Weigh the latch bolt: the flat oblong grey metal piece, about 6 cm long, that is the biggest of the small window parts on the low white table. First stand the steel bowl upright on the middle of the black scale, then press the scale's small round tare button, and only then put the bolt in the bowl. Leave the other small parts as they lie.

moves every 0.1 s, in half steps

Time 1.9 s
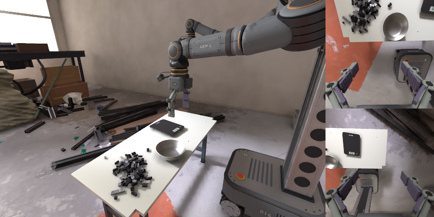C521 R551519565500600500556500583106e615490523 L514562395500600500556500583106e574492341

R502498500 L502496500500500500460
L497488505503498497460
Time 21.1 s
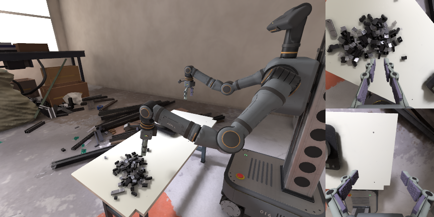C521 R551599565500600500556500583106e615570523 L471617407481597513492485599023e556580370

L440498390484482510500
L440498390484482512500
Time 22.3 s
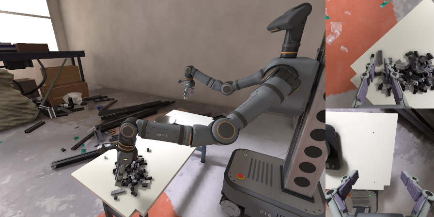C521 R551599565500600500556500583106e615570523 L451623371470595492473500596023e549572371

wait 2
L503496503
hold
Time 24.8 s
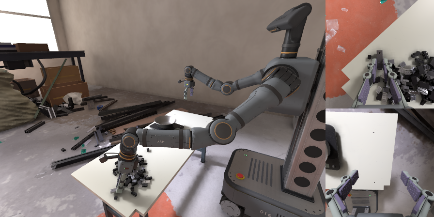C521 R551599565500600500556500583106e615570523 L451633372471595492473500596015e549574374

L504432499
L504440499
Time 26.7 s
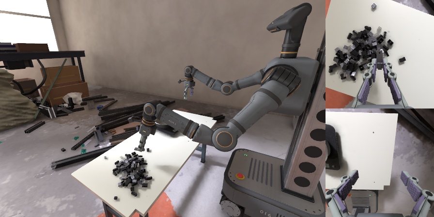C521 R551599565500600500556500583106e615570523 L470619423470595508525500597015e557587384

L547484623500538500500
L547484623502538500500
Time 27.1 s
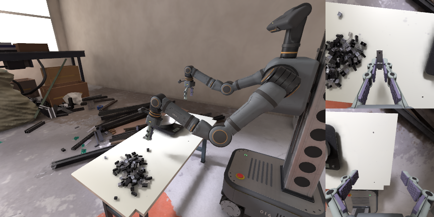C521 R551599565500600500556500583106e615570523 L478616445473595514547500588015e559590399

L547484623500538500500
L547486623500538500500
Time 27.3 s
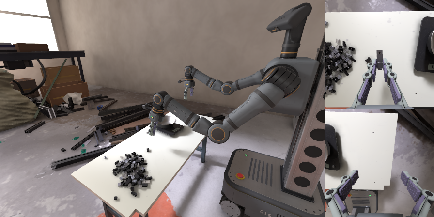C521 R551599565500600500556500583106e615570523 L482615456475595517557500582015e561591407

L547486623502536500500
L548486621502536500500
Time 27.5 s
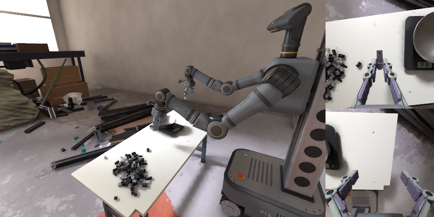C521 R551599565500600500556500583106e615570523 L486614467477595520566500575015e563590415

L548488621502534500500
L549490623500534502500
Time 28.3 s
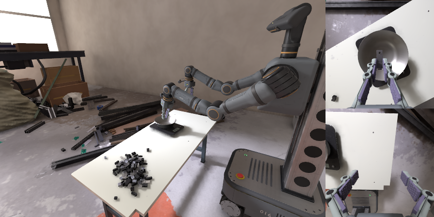C521 R551599565500600500556500583106e615570523 L501616508486595527589500546015e569579441

L507572515
L502560502
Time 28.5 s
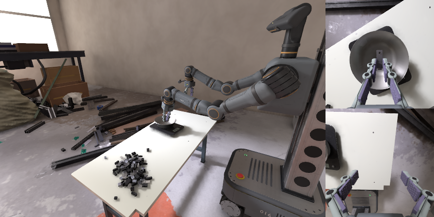C521 R551599565500600500556500583106e615570523 L502623511487595527590500544015e570579441

L499542496
L501530496
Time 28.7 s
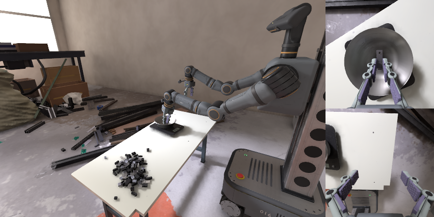C521 R551599565500600500556500583106e615570523 L502628511487595528590500544015e570580441

L501516496
hold
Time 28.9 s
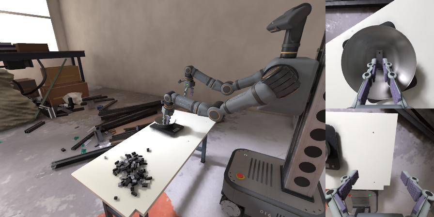C521 R551599565500600500556500583106e615570523 L502630510487595528590499544015e570581440

L500500498
hold
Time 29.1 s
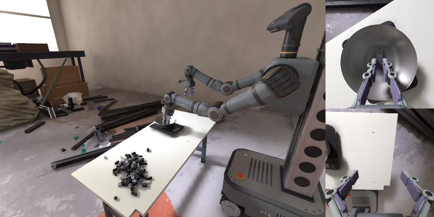C521 R551599565500600500556500583106e615570523 L502630510487595528590500544015e570581440

hold
L502496498500500500513
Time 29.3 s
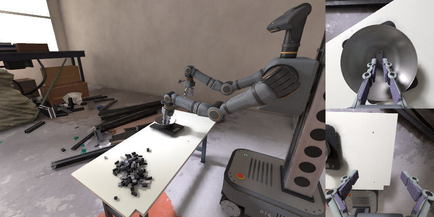C521 R551599565500600500556500583106e615570523 L502630510487595528590500544015e570581440

hold
hold
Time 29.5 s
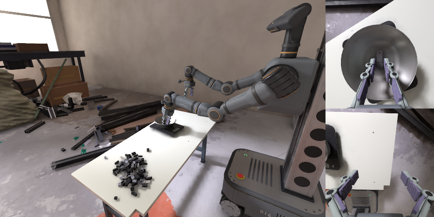C521 R551599565500600500556500583106e615570523 L502630510487595528590500544028e570581440

hold
L502496500
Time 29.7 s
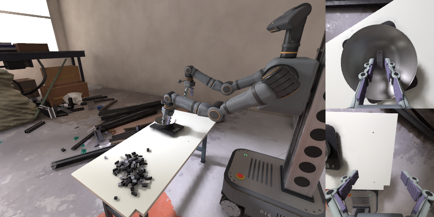C521 R551599565500600500556500583106e615570523 L502630510487595528590500544028e570581440

L500482500
L500462500
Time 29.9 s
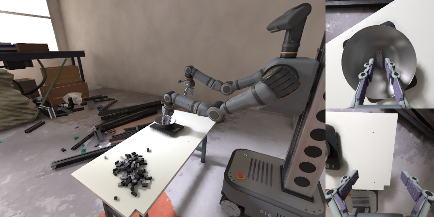C521 R551599565500600500556500583106e615570523 L502629510487595528590500544028e570581440

L502436498
L503420495
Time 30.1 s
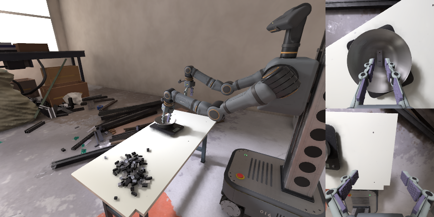C521 R551599565500600500556500583106e615570523 L502623510487595528590500544028e570580441

L504408483
L508404470500500500540
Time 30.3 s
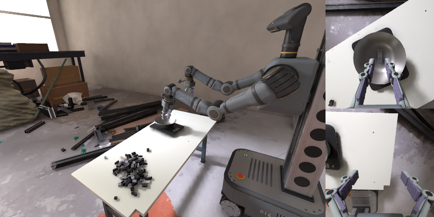C521 R551599565500600500556500583106e615570523 L502615509486595528590500544028e570580441

L509410455500500500540
L511420447500500500540
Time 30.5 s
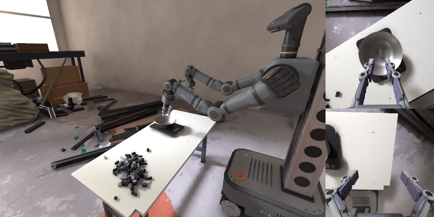C521 R551599565500600500556500583106e615570523 L503607505486595528590500545032e570580441

L510436449498500500540
L509452457498500498540
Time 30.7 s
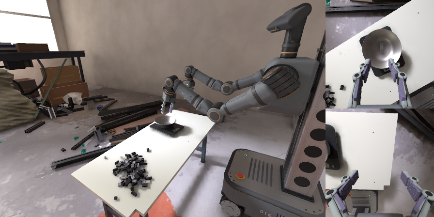C521 R551599565500600500556500583106e615570523 L504601500486595528590500545055e570582439

L507470474498500498540
L503486487500500498540
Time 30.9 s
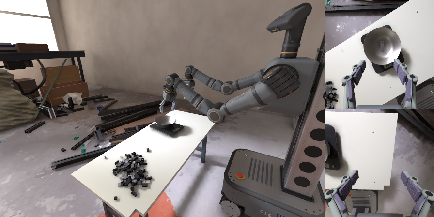C521 R551599565500600500556500583106e615570523 L504599498486595528590500545083e570582439

L501494496500502500530
hold
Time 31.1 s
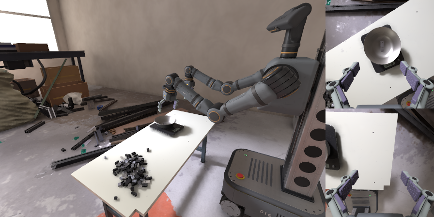C521 R551599565500600500556500583106e615570523 L504599498486595528590500544106e570582438

L500498500500500500500
hold
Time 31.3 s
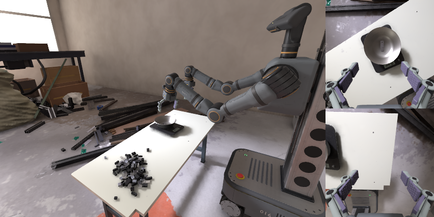C521 R551599565500600500556500583106e615570523 L504599498486595528590500544106e570582438

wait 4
L502498498
L501498496
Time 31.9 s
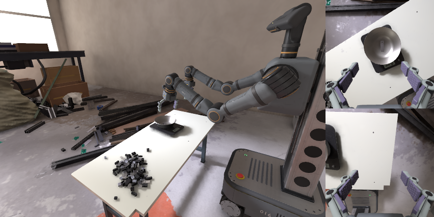C521 R551599565500600500556500583106e615570523 L504599498486595528590500544106e569582439

hold
hold
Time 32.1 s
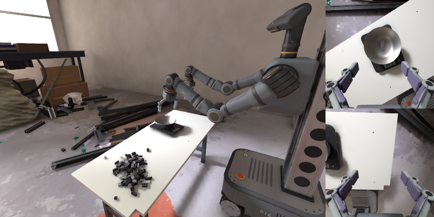C521 R551599565500600500556500583106e615570523 L504599498486595528590500544106e569582438

hold
hold
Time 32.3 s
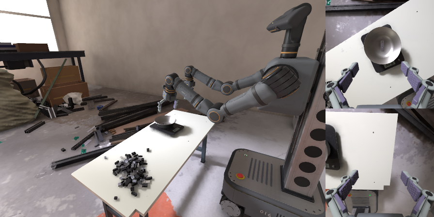C521 R551599565500600500556500583106e615570523 L504599498487595528590500544106e569582438

hold
hold
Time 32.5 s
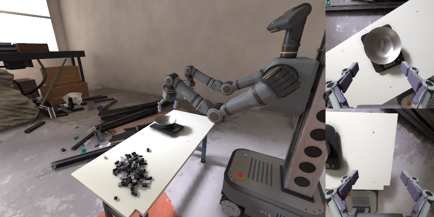C521 R551599565500600500556500583106e615570523 L504599498487595528590500544106e569582438

hold
hold
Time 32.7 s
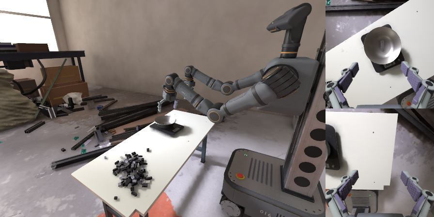C521 R551599565500600500556500583106e615570523 L504599498487595528590500544106e569582438

done
